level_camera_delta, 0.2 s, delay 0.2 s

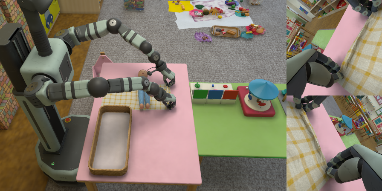R 129 1045 897, 2 100 1, 95 -2 31, 0, tips 13 34 103, 18 44 105, 4 43 104, -10 40 103. L 140 1045 1062, 2 100 0, -93 2 37, 0, tips 13 -32 104, 18 -44 105, 4 -44 105, -11 -39 103. Base. Camera 1057, -1 73 68, 100 1 0

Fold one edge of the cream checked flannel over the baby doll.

R496496500499500501500t500503499i500494498m500498499r500499500 L496497501501500501500t500494498i499506498m500503499r500500500 B500500500
